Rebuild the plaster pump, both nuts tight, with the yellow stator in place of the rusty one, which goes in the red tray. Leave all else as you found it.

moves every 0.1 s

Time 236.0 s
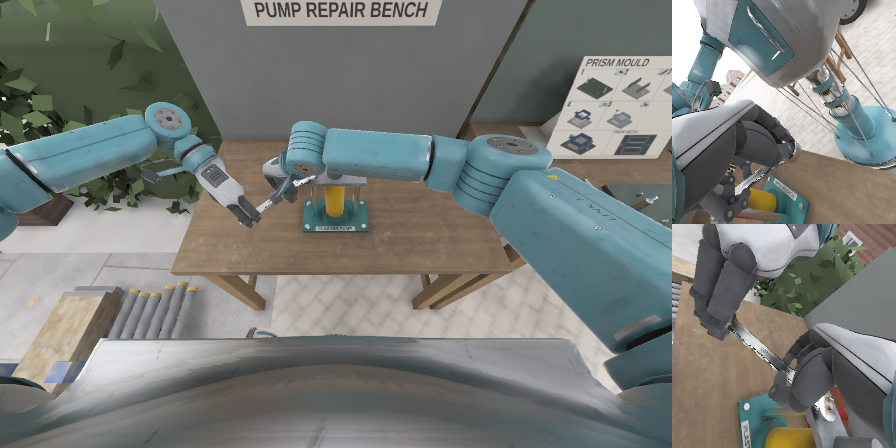C558 R468609340500600500428499570006t518532606i518561608m507545563e557556305 L450606321520598493425520563000t517454622i522442626m504443626e387550284 E500558

R505500505 L505500505t504471482i498522490m501514492
Li497521491m501515492
Lm502514493
Lt503472483i498523490m503512494
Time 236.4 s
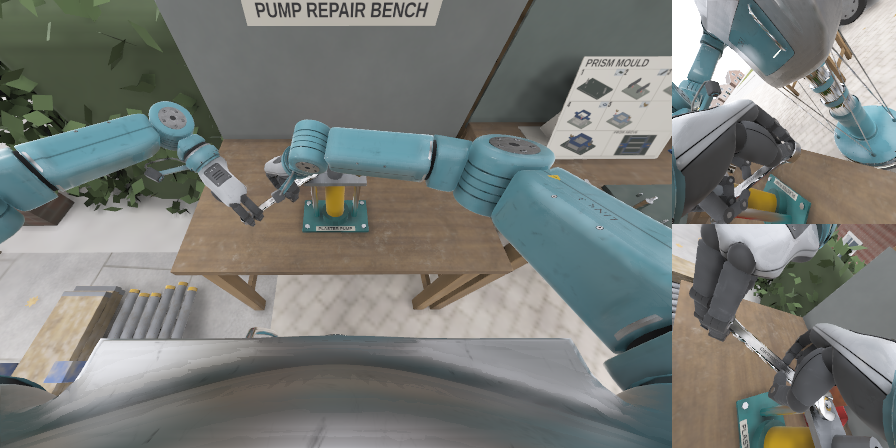C558 R469610341500600500428499570006t518532606i518561608m507545563e557556305 L451606321520598493425520563000t517453621i520442627m502443626e388550285 E500558

L501500503
R501501502500502500500e498496501 L498501507500502500500m502514493
R500501503500503500500 L494501509500506500500i495520491
R500501503499504500500 L492501511501507500500
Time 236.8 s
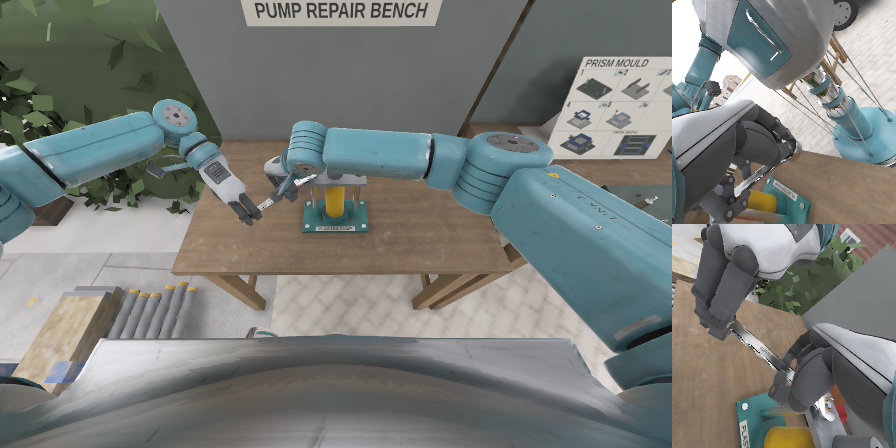C558 R468610342500600500430499571006t518532606i518561608m507545563e556555306 L449607323520598491429521567000t518452621i520441627m503442626e390550287 E500558

R500501503499504500500 L491500512501506500500t501472482i496522490
L494499511501503500500t502474484i502529487m502516492
Rt501504498i501491495 L496499509
Li497527488m502517491
